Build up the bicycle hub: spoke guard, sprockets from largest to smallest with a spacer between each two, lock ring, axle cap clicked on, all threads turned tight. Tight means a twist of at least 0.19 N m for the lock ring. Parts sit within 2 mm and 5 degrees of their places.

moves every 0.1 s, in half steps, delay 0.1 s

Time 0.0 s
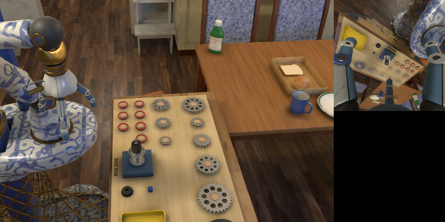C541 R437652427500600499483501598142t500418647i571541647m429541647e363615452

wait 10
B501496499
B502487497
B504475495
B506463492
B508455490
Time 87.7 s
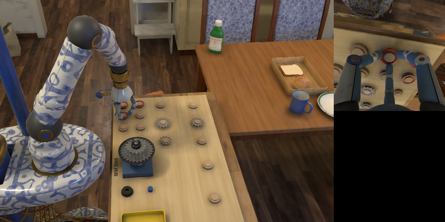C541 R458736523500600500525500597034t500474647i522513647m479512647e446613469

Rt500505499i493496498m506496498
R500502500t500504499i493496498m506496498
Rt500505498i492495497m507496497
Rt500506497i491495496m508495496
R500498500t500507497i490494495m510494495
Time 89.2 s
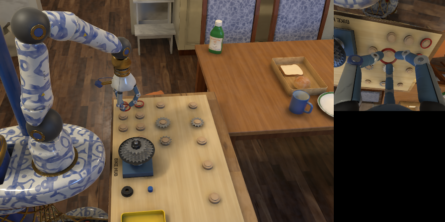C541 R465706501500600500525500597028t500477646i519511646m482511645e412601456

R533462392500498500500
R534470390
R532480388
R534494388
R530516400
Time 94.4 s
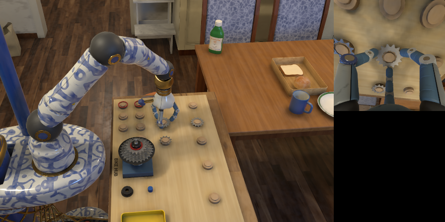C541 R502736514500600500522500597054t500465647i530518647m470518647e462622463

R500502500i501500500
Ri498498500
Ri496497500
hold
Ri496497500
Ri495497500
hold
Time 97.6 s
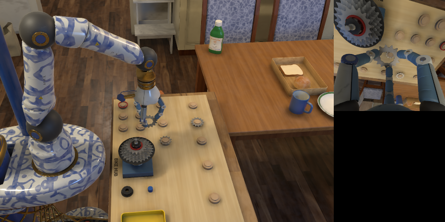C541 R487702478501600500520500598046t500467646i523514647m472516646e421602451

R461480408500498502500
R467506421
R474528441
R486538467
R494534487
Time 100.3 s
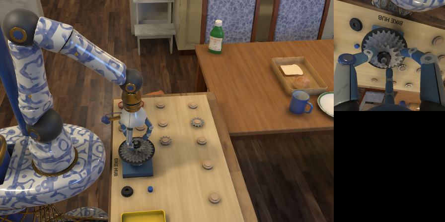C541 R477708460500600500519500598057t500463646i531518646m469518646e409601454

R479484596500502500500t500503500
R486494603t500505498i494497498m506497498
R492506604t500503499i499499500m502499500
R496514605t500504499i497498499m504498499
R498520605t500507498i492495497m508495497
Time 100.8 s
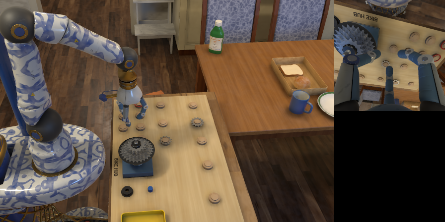C541 R472705484500600499520501598041t500471646i525514645m475514646e408601456

R502526604t500500501i499500500m501499500
R504530602t500503499i495497499m506497498e606520498
R506534603502502500500t500496501i504503502m495503502
R507538601t500497501i504502502
R507542599
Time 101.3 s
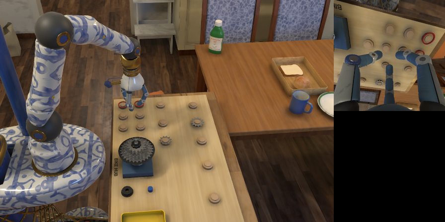C541 R472712511500600499520501598033t500474645i521512645m480512645e432605456

R509544597
R510548593
R510550583
R508548568
R506542548500502498500
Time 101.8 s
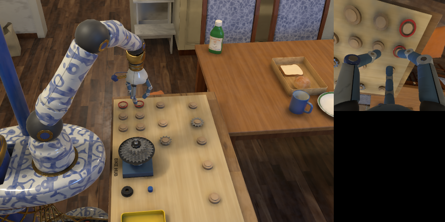C541 R474723536499600499521501598042t500471647i525514647m475515646e452617470

R505534527
R502520511
R502506502
hold
hold
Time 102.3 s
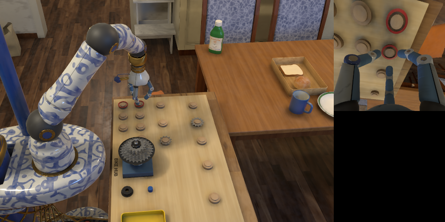C541 R474730543500600499522501598042t500471647i525514647m475515646e456623477

R500522500
R498540500t500503500i497499500m502499500
R498532500t500505500i496498500m504498500
Rt500505500i495497500
Rt500501500i500499500m504498500
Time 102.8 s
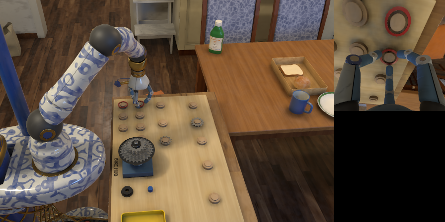C541 R474736543500600500522500598038t500473647i523514647m476514646e458625479

R500502500t500499500m504498500
R500502500t500502499i498498499m501499500
Rt500507498i492496497m504497498
Rt500508498i490495497m505497498
Ri492496497m505496497
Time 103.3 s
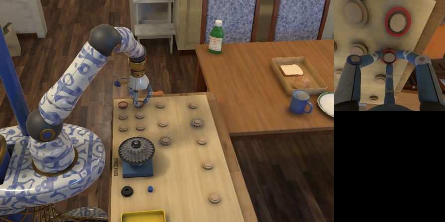C541 R474736543500600500522500598031t500476646i521512646m480512646e458625479

Ri494496498m505497498
Rt500504498i493495497m506496497
Rt500505498i492495497m507496497
Rt500506498i491494496m508495496
R500500498i489494496m509494496
R500484500t500507497i489493495m510494495
R501462496
R502438478
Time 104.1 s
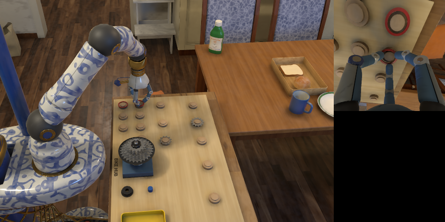C541 R474734543500600500522500598028t500478646i519511646m481511645e457624479

R502424456
R502426433
R504434419
R506444410
R505450405500502502500
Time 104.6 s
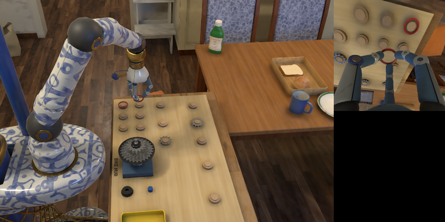C541 R475716528501600500521500598028t500478646i519510646m481511645e447613466

R503456403
R503458401
R504462399
R504464397
R506468397500502500500
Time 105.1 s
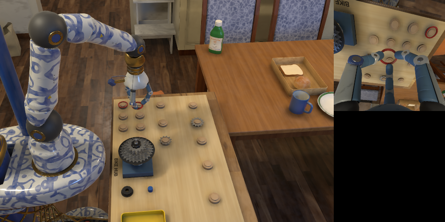C541 R477705502500600500522500598028t500478646i519510646m481511645e426603454

R506470397
R504476395
R504480395
R505488393
R504496395
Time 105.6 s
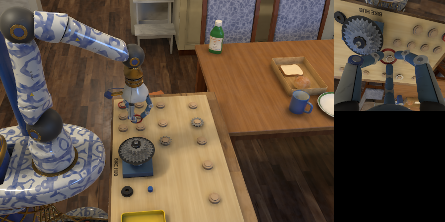C541 R478699478500600501523499597028t500478646i519510646m481511645e407601456

R504514409
R503532427
R503540458498502500500
R501536484
R500522498
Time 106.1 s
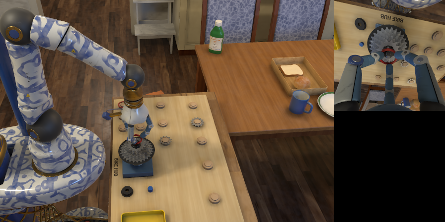C541 R479704457500600501524499597028t500478646i519510646m481511645e408601454

hold
hold
hold
R500504502
R500510502
R500510502
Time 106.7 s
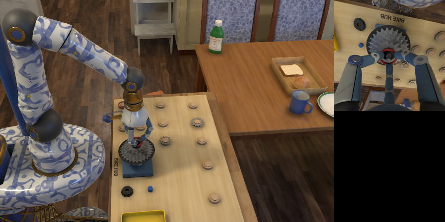C541 R479707457500600500524500597028t500478646i519510646m481511645e410601453

R500508500
R500508500
R500508500
hold
hold
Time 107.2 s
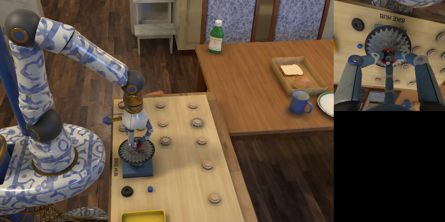C541 R479709457500600500524500597028t500478646i519510646m481511645e412601453

hold
Rt500507497i491495495m508495496
R500502500t500501499i497499498m502499499
Rt500495501i504503500m496502501
R500498500i504503501
R502480500t500490501i509505501m491505501
R505462505i506504501m494504501
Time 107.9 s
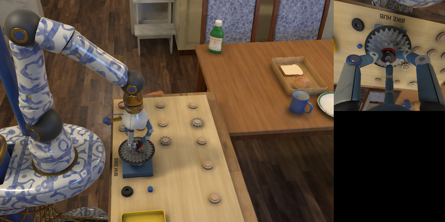C541 R479709457500600500524500597033t500475646i521512646m479512646e412601453

R524454523t500496500
R549460545i501501500
R568478563500500502500t500501500m499500500
R575496572
R578510575e603520467
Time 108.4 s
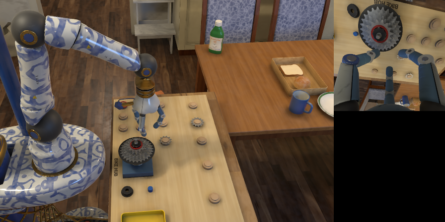C541 R490700468500600500524501597046t500468647i527516646m473516647e416601451

R578520575
R579526573500498498500
R576530574500498498500
R576534574
R575536572
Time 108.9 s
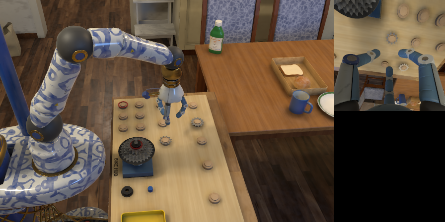C541 R510706488499600499523501597046t500469647i527516646m473516647e444610447

R575540572
R573546570
R571552567
R568556565500498498500
R557560557
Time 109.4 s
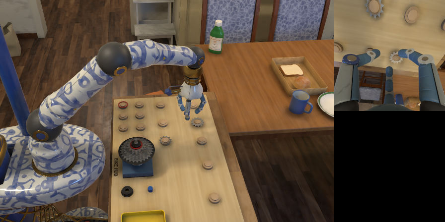C541 R529717506499600500523501597046t500469647i527516646m473516647e467627457

R547560545
R532550528
R516540513
R505522505
hold
